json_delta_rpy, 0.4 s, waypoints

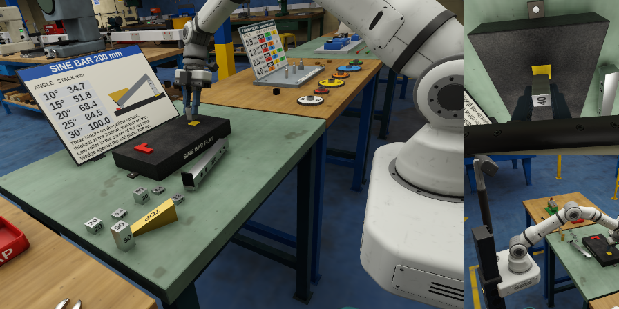R 698 -157 94, 5 35 -93, -99 14 0, 24. Base. Camera 174 554 389, 43 -77 -47, -89 -44 -10

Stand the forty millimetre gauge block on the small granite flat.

{"arm": {"position": {"x": -2.9, "y": -1.5, "z": -15.7}, "rotation": {"roll": -0.5, "pitch": -0.3, "yaw": -0.2}, "grip": 0.00}, "base": {"forward": 0.4, "left": 0.0, "turn_left": 0.0}}
